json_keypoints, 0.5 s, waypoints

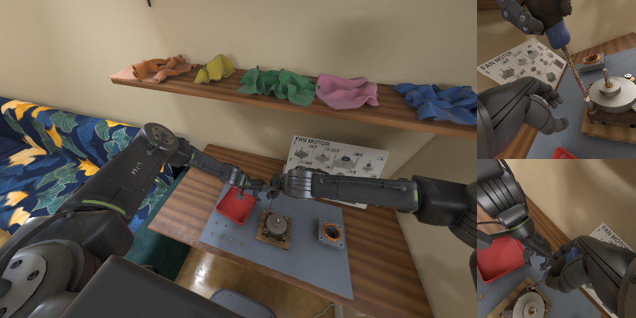R 477 14 250, -8 11 -99, 97 25 -5, 20, tips 12 22 104, 20 52 105, 5 56 105, -8 36 46, -18 35 43. L 518 45 126, -7 -32 -94, -59 78 -22, 26, tips 12 -20 104, 20 -59 106, 5 -58 105, -8 -34 55, -18 -33 50. Base. Camera 132 27 750, 66 23 -71, 33 -94 0
{"right": {"points": [485.8, 1.0, 368.8, 457.4, 9.4, 250.8, 495.7, 19.5, 249.0], "thumb": [11.8, 21.7, 104.3], "index": [19.9, 51.8, 105.2], "middle": [5.1, 56.1, 104.8], "ring": [-8.5, 36.0, 46.5], "little": [-18.2, 35.1, 42.8]}, "left": {"points": [526.1, 83.9, 239.1, 504.3, 62.9, 120.7, 531.4, 27.4, 130.9], "thumb": [12.2, -20.2, 104.2], "index": [19.9, -58.7, 105.6], "middle": [5.3, -58.4, 105.1], "ring": [-8.5, -33.8, 55.4], "little": [-18.1, -33.1, 50.3]}, "base": [0.0, 0.0, 0.000]}

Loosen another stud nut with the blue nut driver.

{"right": {"points": [486.8, 3.3, 363.4, 463.3, 6.6, 245.2, 483.6, 19.5, 244.0], "thumb": [12.6, 31.5, 102.5], "index": [20.3, 51.7, 105.6], "middle": [5.3, 49.8, 102.7], "ring": [-8.9, 35.4, 47.0], "little": [-17.9, 35.1, 42.8]}, "left": {"points": [526.3, 83.8, 238.9, 504.5, 62.8, 120.6, 531.7, 27.2, 130.8], "thumb": [12.3, -20.1, 104.2], "index": [20.0, -58.9, 104.8], "middle": [5.3, -58.6, 104.9], "ring": [-8.5, -33.9, 54.6], "little": [-17.7, -32.8, 49.5]}, "base": [0.0, 0.1, 0.000]}
